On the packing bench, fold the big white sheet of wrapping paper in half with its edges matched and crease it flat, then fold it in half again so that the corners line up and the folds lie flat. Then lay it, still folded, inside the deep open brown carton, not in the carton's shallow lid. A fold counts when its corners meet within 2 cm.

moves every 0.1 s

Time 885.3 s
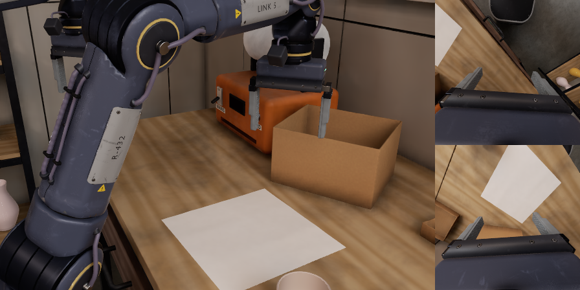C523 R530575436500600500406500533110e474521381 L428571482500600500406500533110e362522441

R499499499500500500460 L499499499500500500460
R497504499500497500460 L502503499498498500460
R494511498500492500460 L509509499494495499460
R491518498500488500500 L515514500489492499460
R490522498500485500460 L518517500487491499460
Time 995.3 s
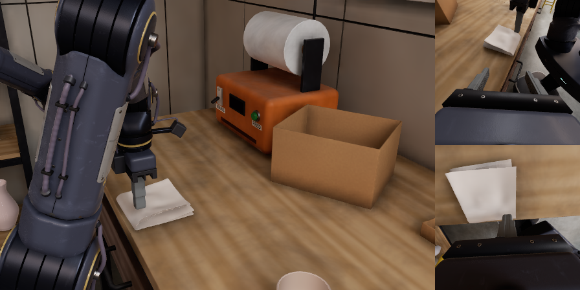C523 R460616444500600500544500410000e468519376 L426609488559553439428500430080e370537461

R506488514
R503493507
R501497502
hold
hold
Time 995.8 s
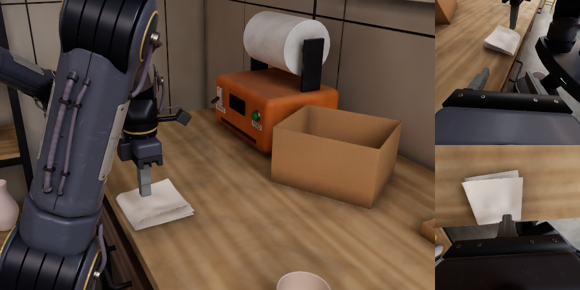C523 R462613448500600500544500410000e468519378 L426609488559553439428500430080e370537461

R504500506500499500540
R509500513500499500540
R511501516500499500540
R511501516500499500540
R511501515500499500540
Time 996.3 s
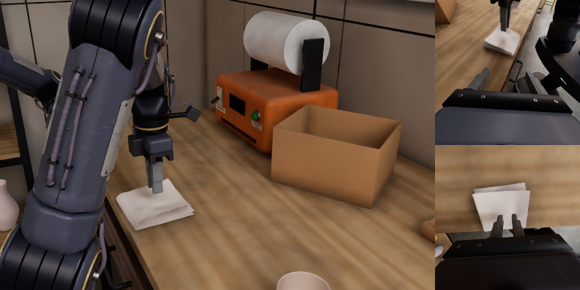C523 R467614455500600500545500411026e469519384 L426609488559553439428500430080e370537461

R511503514500499500540
R510507512501499500540
R508511509501499500539
R506513505
R504514503
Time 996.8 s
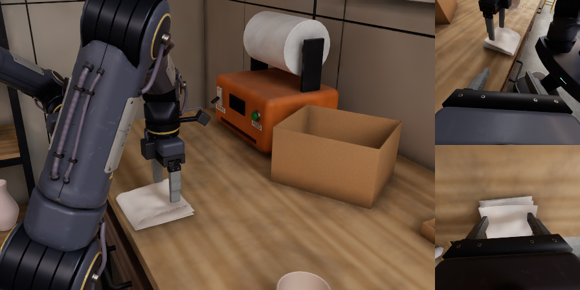C523 R471618460499600500547500412087e470521391 L426609488559553439428500430080e370536461

R502514501
R501513501
R500513500
R500512499
R500507499
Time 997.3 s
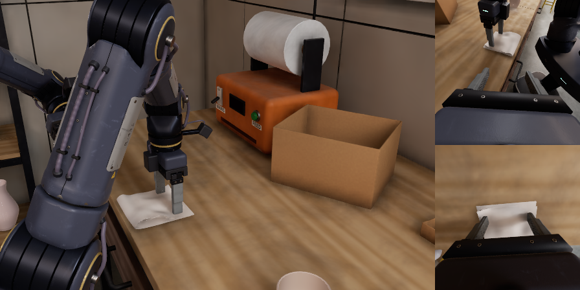C523 R472626460499600500547501412086e471522395 L426609488559553439428500430080e370536461

R500501499
R500494499
R499488499
R499484499
R498483499
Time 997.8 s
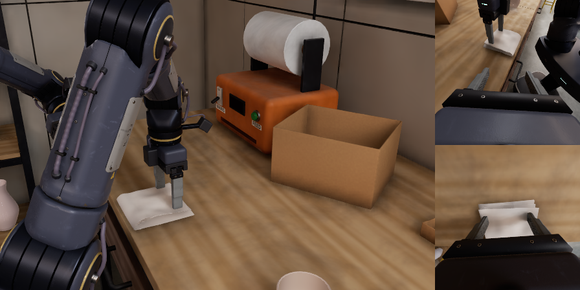C523 R472621460500600500547501412086e471522393 L426609488559553439428500430080e370536461

R496482498
R494480497
R493480496
R494483496
R496490498
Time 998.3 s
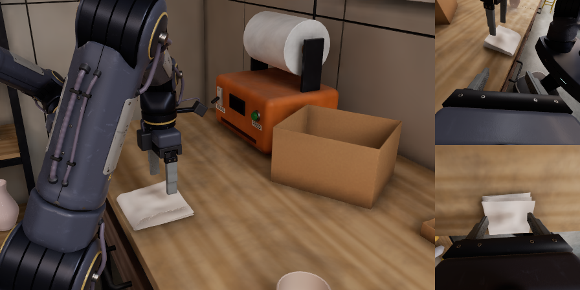C523 R469612459500600501547501412086e470520388 L426609488559553439428500430080e370536461

hold
hold
R500499499
R499499498500500500460
R493500490500500500460
R486502480500500500460
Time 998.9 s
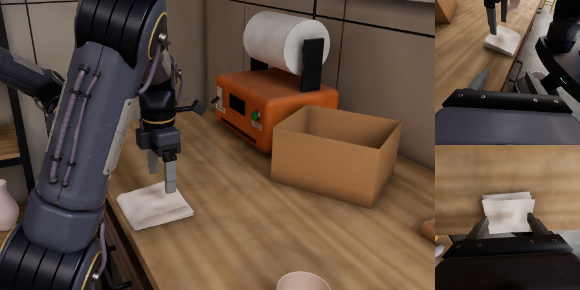C523 R469612458499600500547500411085e470520387 L426609488559553439428500430080e370536461

R481503473500500500460
R480504471500500500460
R480504472500500500468
R480505472
R483507477
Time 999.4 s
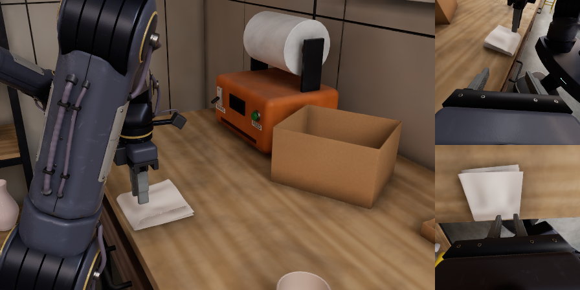C523 R460614445500600500547501411026e468519375 L426609488559553439428500430080e370537461

R486510483
R492512491
R497512497
R502509500
R505506502
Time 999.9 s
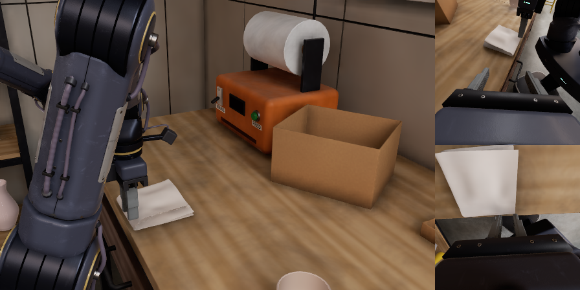C523 R456620440500600500547500411024e468519375 L426609488559553439428500430080e370537461

R506504503
R506504503
R505504502
R505504502
R504505502
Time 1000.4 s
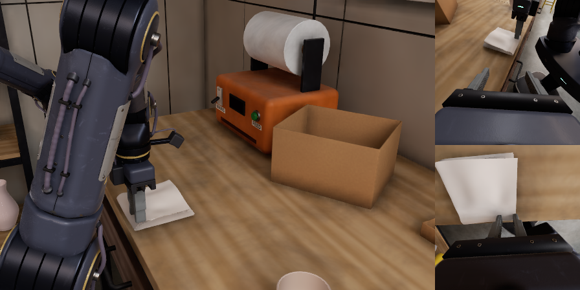C523 R458622441499600500547500411024e469519378 L426609488559553439428500430080e370537461

R504505502
R504504501
R503504501
R503504501
R502504501
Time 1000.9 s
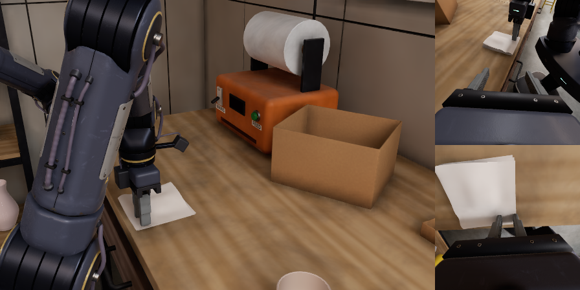C523 R461625442499600500547500412023e469519380 L426609488559553439428500430080e370537461

R501502500
hold
hold
R500495499
R500489500
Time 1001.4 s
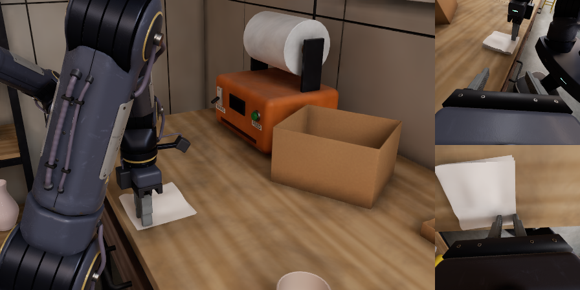C523 R461625443499600500547500411024e469519380 L426609488559553439428500430080e370537461

R501482501
R502479503
R505480510
R507483519
R510487526
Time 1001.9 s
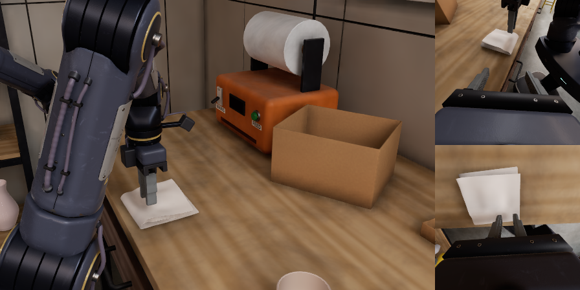C523 R464616448499600500547501412024e469519379 L426609488559553439428500430080e370537461

R510490528
R509492524
R506494517
R503496509
hold
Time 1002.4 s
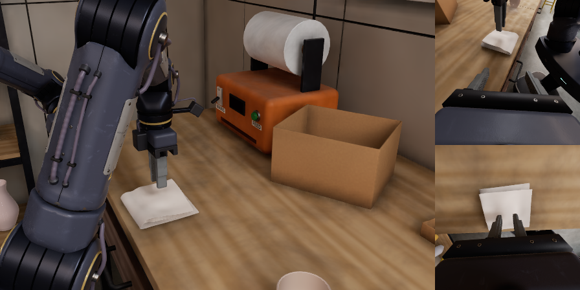C523 R468613458499600500546500411024e470520387 L426609488559553439428500430080e370536461

hold
hold
R494502489
R488505478
R484506472
R483507471500499500500
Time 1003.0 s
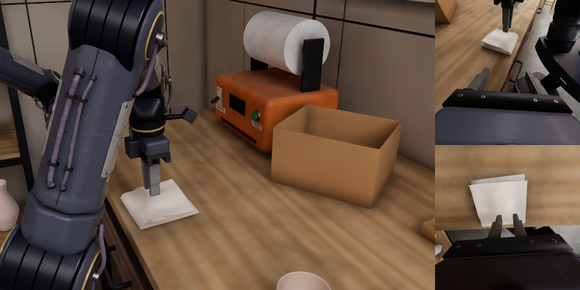C523 R465614452500600500547501411024e469519381 L426609488559553439428500430080e370536461

R484508472
R485510475
R489511483
R494512492
R499511499
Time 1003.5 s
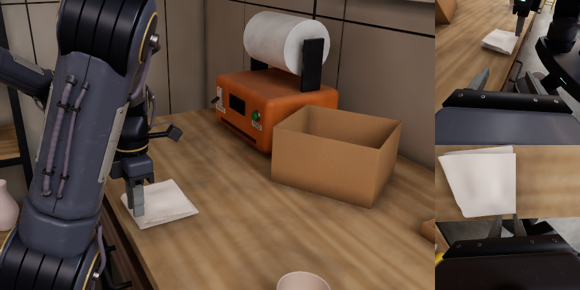C523 R458620441500600500547501412024e469519376 L426609488559553439428500430080e370537461

R503509501
R504506502
R505505502
R505505502
R504505502
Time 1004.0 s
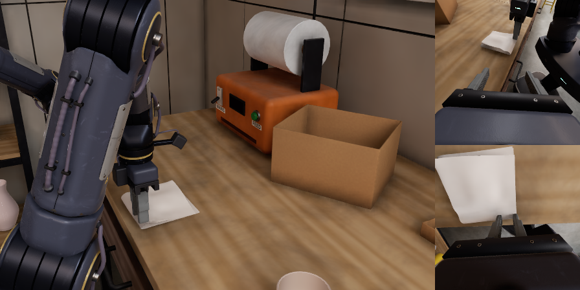C523 R460624442499600500547500412024e469519379 L426609488559553439428500430080e370537461

R503504501
R503504501
R502504501
R502504501
hold
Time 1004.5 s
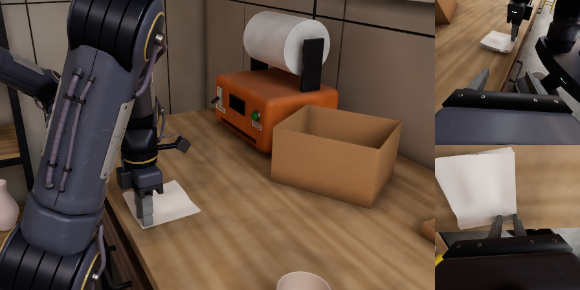C523 R462626443499600500547500412023e470519382 L426609488559553439428500430080e370537461

R500501499
hold
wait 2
R500496499
R500490499
R500483500
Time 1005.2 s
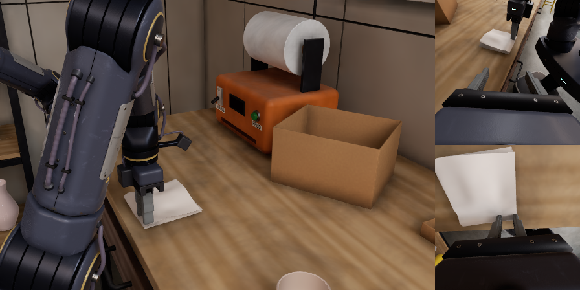C523 R462624443499600500547500412024e469519380 L426609488559553439428500430080e370537461

R501479502
R505480510
R508483519
R511487527e499500521
R512491531
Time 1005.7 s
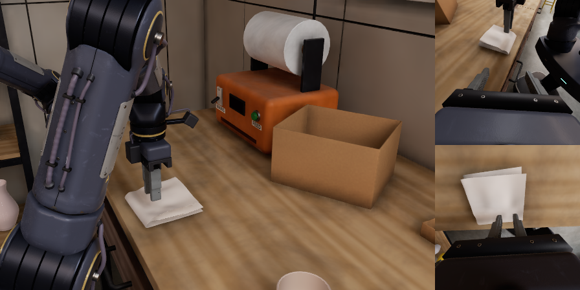C523 R466615452499600500547500412024e469519382 L426609488559553439428500430080e370536461

R513492533
R513493532
R510494526
R507496519
R504498509
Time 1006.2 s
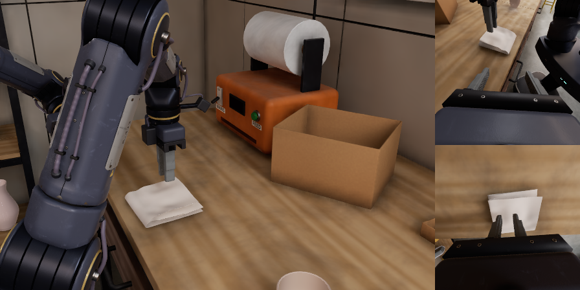C523 R471613466499600500547500412024e470521394 L426609488559553439428500430080e370536461

R501499503
hold
hold
L507501487500498500460
L515503474500496500460
L521503463500494500460e504485477
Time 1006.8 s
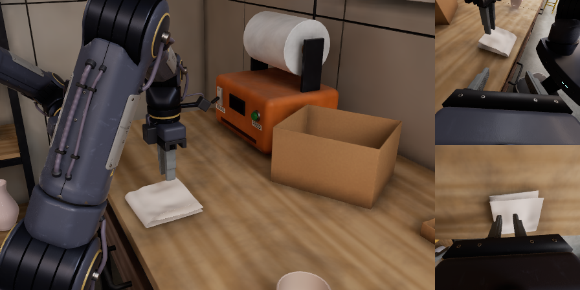C523 R471613466499600500547500412024e470521395 L429610483561553441430500428080e370534458

L523503461501493500500e504485475
L524504459501493500460e503485475
L525504458500493500460e502487476
L525504457500493500460
R499499497 L525504457500493500500
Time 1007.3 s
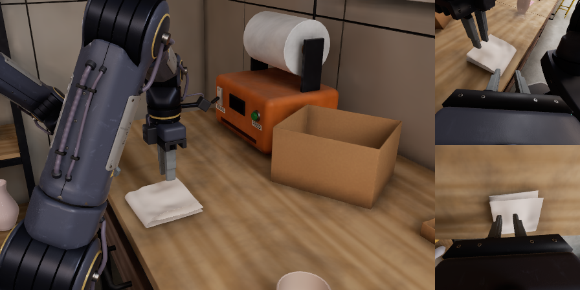C523 R471613466499600500547500412024e470522395 L442612463568553449440500420024e372527445

R497500487498500504500 L524504458500493500500
R495502476496499508500 L524505459500493500500
R495503470494499510500 L521508465500494500500
R495504467494499511500 L519512470500496500500
R494505468494499511500 L516515478e518505495
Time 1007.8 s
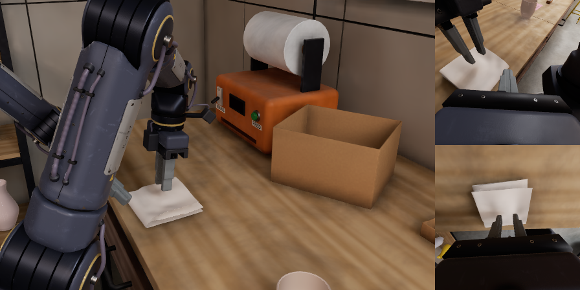C523 R470614455486599493548500412024e471521389 L454616443573553456449500414000e374524437

R494506472495499509500 L512517484
R495510481496500506500 L508516490
R496513490 L505513495
R496512496 L504508500
R496510497 L503505501
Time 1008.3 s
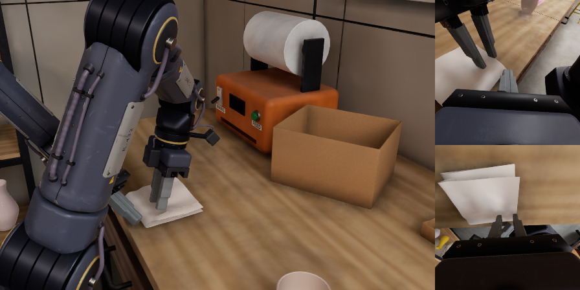C523 R468620446477597487548500413024e473521388 L459624439573553456449500414000e382528438

R497509498
R497509499 L500500500
R497508499
R497508498
R497507498
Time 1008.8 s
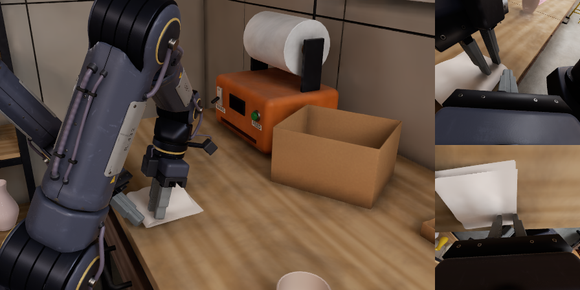C523 R467624446477597487548500412024e473522390 L460625440573553456449500414000e382528439

R496505498
R495502498
R495501497
hold
R497500498
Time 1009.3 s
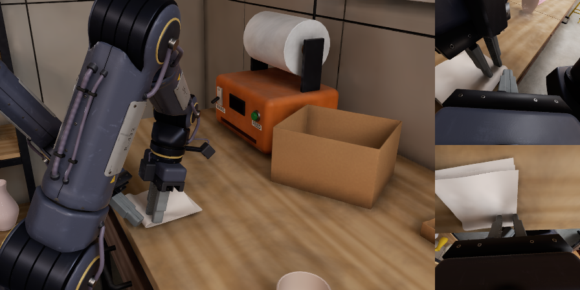C523 R465626445478597488548500412024e473522390 L460625439573553456449499414000e382528439

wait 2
R496501498
R495501497
R494501497
R494501497
hold
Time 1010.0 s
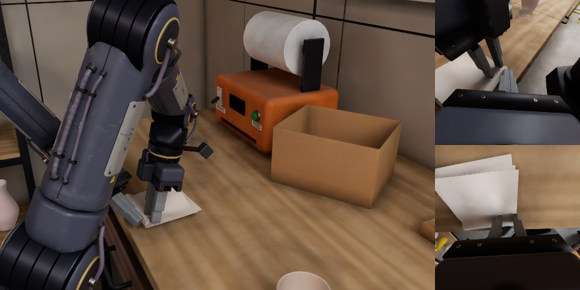C523 R465626445478597488548500412024e473522389 L459625439572553456449499414000e382528439

hold
hold
R499496499
R501489500
R504481503
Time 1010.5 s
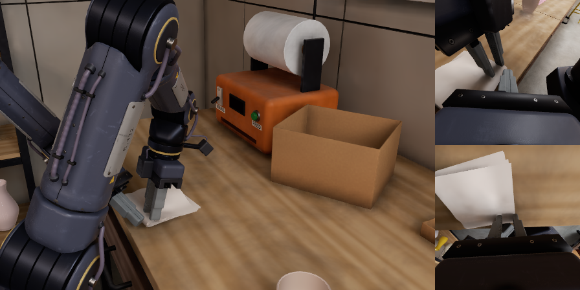C523 R465624445477597487548500413024e473521388 L460625440573553456449500414000e382528439

R507477508501500499500
R508480518503500495500
R509484529505500491500
R509488536506499488500
R508491536507500488500
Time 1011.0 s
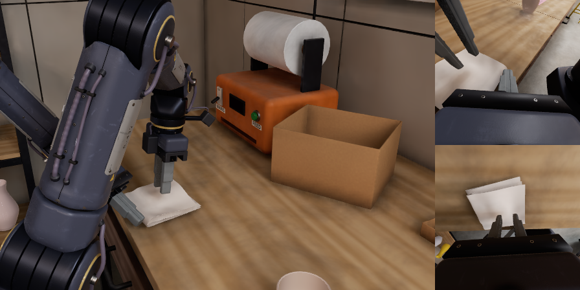C523 R470614458490599494549500413024e472521390 L460625440573553456449500414000e382528439

R506492532506500489500
R504494523505500492500
R502496512
hold
R500499500
R500500499500500499500
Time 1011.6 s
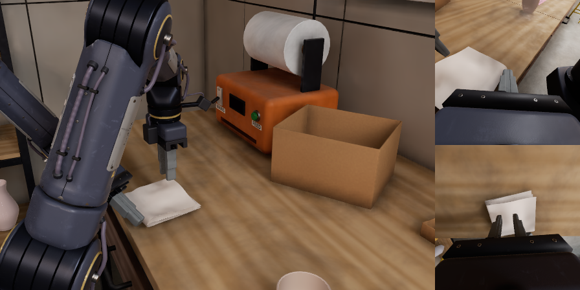C523 R472612466499600500549500413024e470522394 L460625439573553456449500414000e382528439

hold
hold
L492490498
R498499498 L484480499
R493500488500498500500 L475472507
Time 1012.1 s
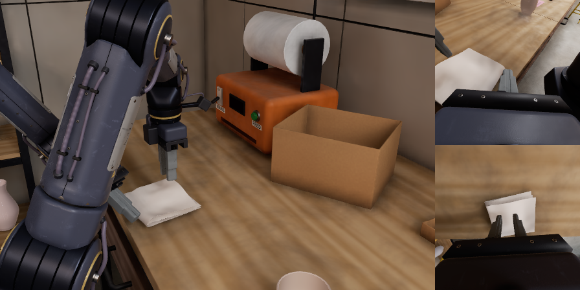C523 R472613466500600500549500413024e470522394 L457621439573553457449500414000e378526437

R489502477500495500500 L469471519500501500500
R487503471500494500500 L467476531500504500500e476493504
R486503470500494500500 L469484540500506500500e488500512
R486504471500495500500 L471490546500507500500e497507520
R486505471500496500500 L471493549500509500500
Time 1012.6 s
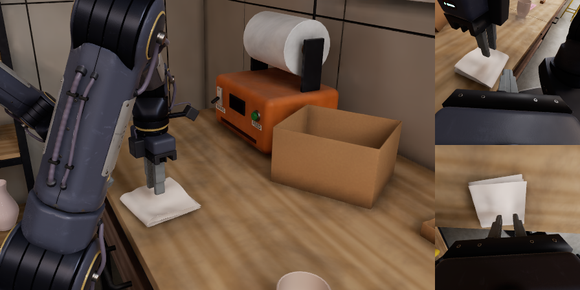C523 R466615452500600500557500418024e469519383 L442610456570553452443500418000e368523440

R488506475500497500500 L472495548500509500500
R489508478 L473495548500509500500
R492510484 L473494547500508500500
R495510489 L474495544500508500500
R499509495 L479496536500507500500
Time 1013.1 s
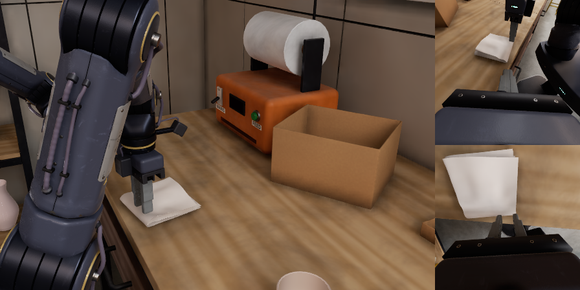C523 R461619443500600500559500419024e469519377 L427607481561553442431500427000e368531455

R501508499 L486497524500505500500
R503507502 L494498511
R504506502 L498499502
R504505503
R504504503
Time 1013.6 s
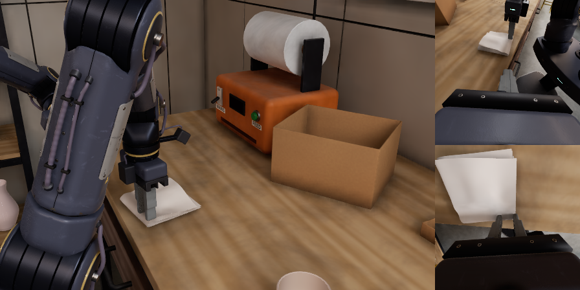C523 R463623443500600500559500419024e469519380 L424607487559553439428500431000e368534460

R503504502
R503504501
R502504501
R502503501
R501501501
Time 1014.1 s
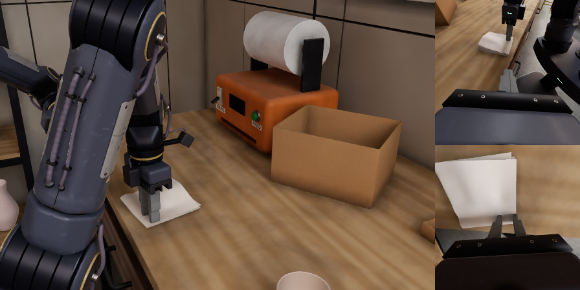C523 R464625445500600500559500419023e470519382 L424607487559553439428500430000e368534460

hold
R499495500
R499490500
R500484503
R501480506
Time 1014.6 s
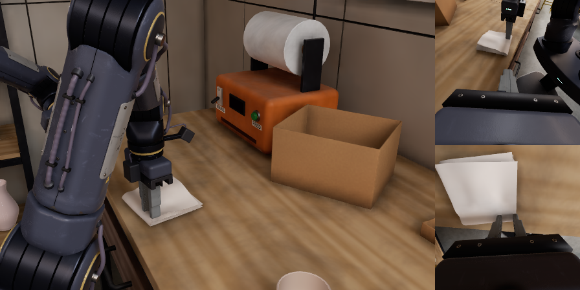C523 R465622446500600500559500419024e470519381 L424607487559553439428500430000e368534460

R502480513
R503484518
R504489524 L499499500
R505492527
R506494529
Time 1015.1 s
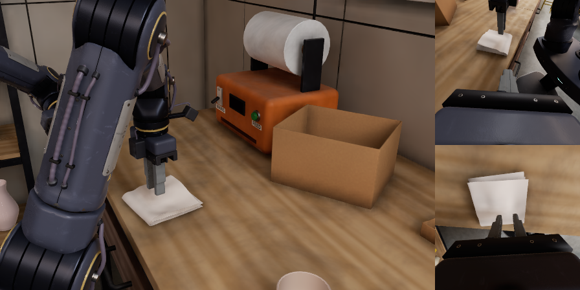C523 R466615454500600500559500419024e470520386 L424607487559553439428500430000e368534460

R506495528e498504525
R505495524
R503496518
R502498509
hold
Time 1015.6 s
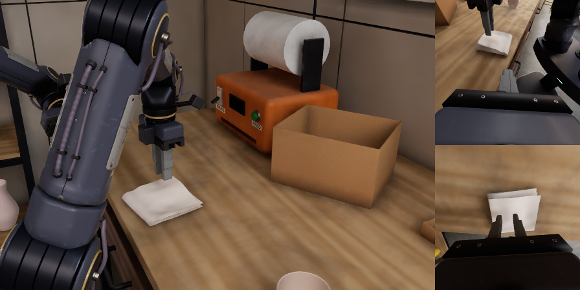C523 R469613467500600500559500419024e469522396 L424607487559553439428500430000e368534460

hold
R499499499
R499499497500500500521 L500500499500500500528
R498502489
R497505479 L502500499
R497507475 L514503499500502500500e513507502
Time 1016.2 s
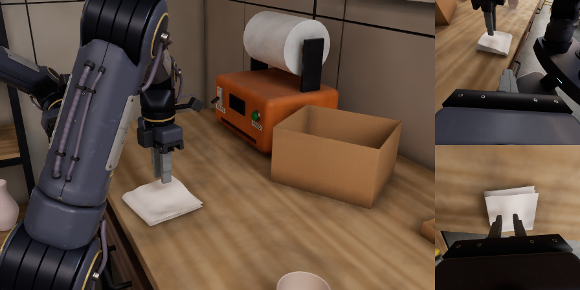C523 R469614463500600500559500419027e470521392 L424607487559553439428500430000e368535460

R498509476 L529506498500503500500
R499513484 L541510498500504500500
R499515492 L546511498500505499500
R499515497 L549513498500505499500
R501513499 L548513498501504500500
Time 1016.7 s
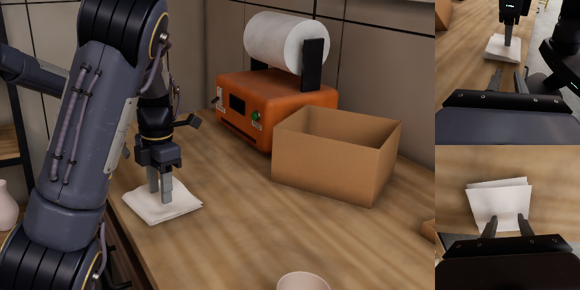C523 R468621456500600500559500419045e470520390 L444612487554553434423500436028e381545464

R502511501 L546512496501504500500
R502511501 L542512494500504500500e528529504
R502510502 L531512490e522520500
R502509501 L521511486500501499500e514510496
R500506500 L513510485
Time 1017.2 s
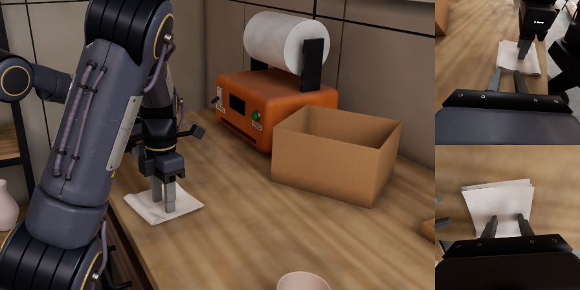C523 R470626457500600500559500419045e471521394 L463618484550553431419499441028e393556464

R499502499 L510509486
L507508488
L505506491
L503505494
L502505497
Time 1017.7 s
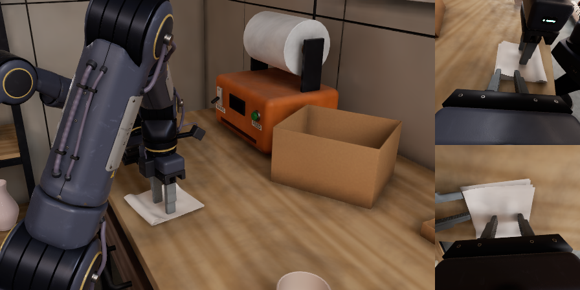C523 R470627457500600500559500419045e471521394 L467623478550553431419500441028e395556463

L500506498
L500506498
L500504497
hold
hold
R501501501
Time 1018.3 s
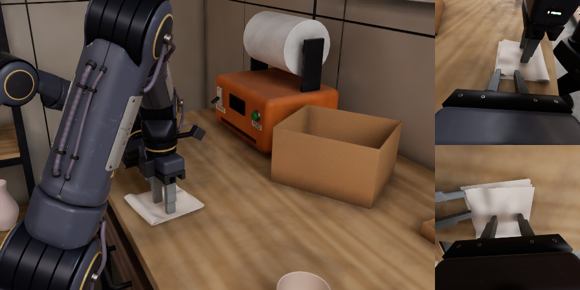C523 R470627457500600500559500419044e471521394 L468625478551553432420500441028e396557463

R503501502
R504501504
R505501504
R505501504
R504501504
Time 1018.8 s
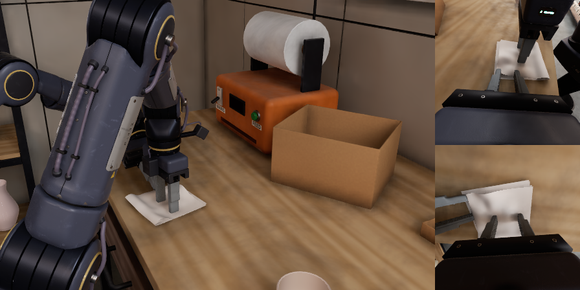C523 R472627458500600500559500419045e471522395 L468625478551553432420500441028e396557463

R503501503 L499502498
hold
hold
hold
R499496500
R499490500
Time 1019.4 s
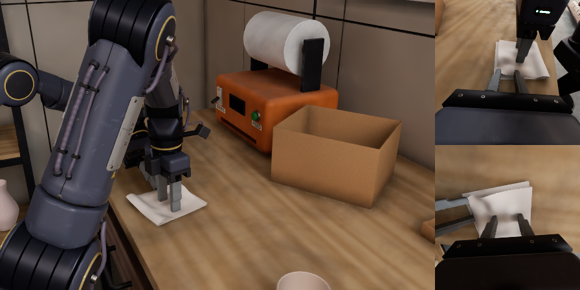C523 R472626459500600500559500419044e471522395 L468625478551552431420500441028e396557463

R498482503 L497497501
R498475506 L493492505
R498475511 L486487512
R498477516 L478484518501499500500
R498483518 L467483517500497500500
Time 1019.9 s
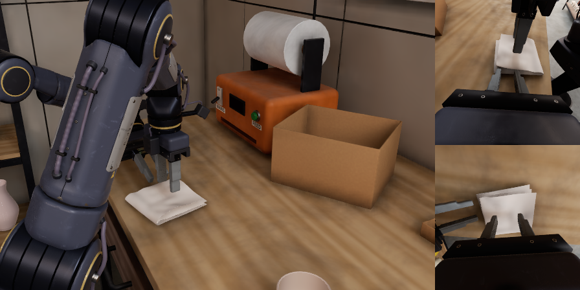C523 R472616464500600500559500419045e471521394 L463621482551553432420500440028e392555464

R499488516 L457481512500496500500e476475498
R499494508 L453481508500495500500e474473495
L452481507500495500500e472474495
L452482507500495500500e471477496
L455483507500496500500e473480496
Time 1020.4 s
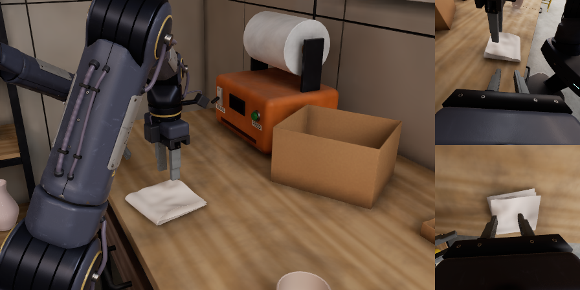C523 R472612468500600500559500419045e470522396 L442612487556553436425500434028e378542462

L462486506500497500500e478485496
L473489504500498500500
L486494501500499501500
hold
hold
